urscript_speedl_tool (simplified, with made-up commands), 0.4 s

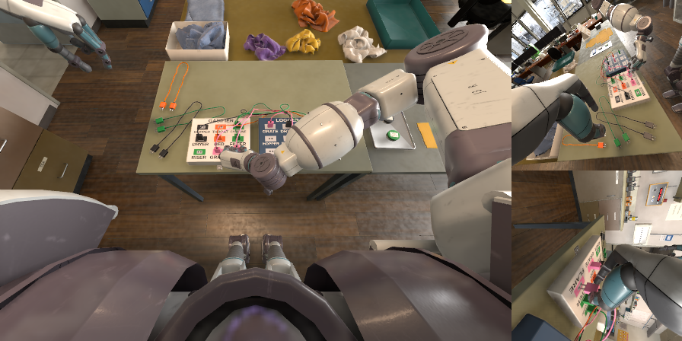R -78 605 330, 0 61 79, -100 4 -4, 10, tips 23 36 153, 23 77 155, 9 56 78. L -462 345 463, -1 100 0, -96 -1 -26, 19, tips 21 -31 153, 22 -86 155, 9 -55 93. Base. Head 0 69. Camera 696, 0 93 36, 100 0 0

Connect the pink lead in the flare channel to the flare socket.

right: speedl(in_tool([0.013, 0.004, 0.011, -0.01, 0.00, -0.03]), a=5)
right: rq_move(255)
right: set_thumb([0.000, 0.000, 0.000])
right: set_index([0.000, 0.000, 0.000])
right: set_middle([0.000, 0.000, 0.000])
left: speedl(in_tool([0.000, 0.000, 0.000, 0.00, 0.00, 0.00]), a=5)
left: rq_move(212)
left: set_thumb([0.000, 0.000, 0.000])
left: set_index([0.000, 0.000, 0.000])
left: set_middle([0.000, 0.000, 0.000])
set_base([0.000, 0.000, 0.000])
set_head([0.00, 0.00])
